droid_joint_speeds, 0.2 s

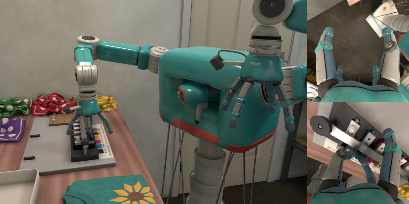R joints 85 68 -82 119 -87 77 11, 408 -243 79, 0 1 -100, -56 -83 -1, 6, tips 0 -10 122, 75 0 122, 0 9 121, -75 0 122. L joints 100 94 -61 124 -57 104 -32, 317 332 301, 1 1 -100, 0 -100 -1, 126, tips 0 73 123, 73 0 123, 0 -73 123, -73 0 123. Torso joints 379. Base. Camera 817 598 488, -62 -73 -30, -77 64 3

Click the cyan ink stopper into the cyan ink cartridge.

[0.00, -0.02, 0.00, -0.02, 0.00, 0.00, 0.00, 1.00, 0.000, 0.000, 0.000, 0.000, 0.000, 0.000, 0.000, 0.000, 0.000, 0.000, 0.000, 0.000, 0.00, -0.01, 0.00, -0.01, -0.01, 0.00, 0.00, 0.00, 0.000, 0.000, 0.000, 0.000, 0.000, 0.000, 0.000, 0.000, 0.000, 0.000, 0.000, 0.000, 0.001, 0.000, 0.000, 0.00]
